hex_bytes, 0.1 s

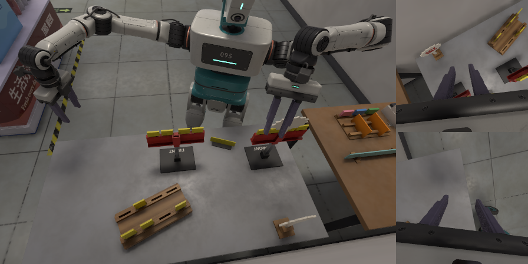R -474 664 522, -5 100 2, 21 0 98, 70. L 264 502 347, -9 91 -41, -98 0 22, 35. Base. Camera 1676, 5 83 56, 100 -6 0

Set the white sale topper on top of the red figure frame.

80080080080080080073F800800800800800800BAF7CF809758
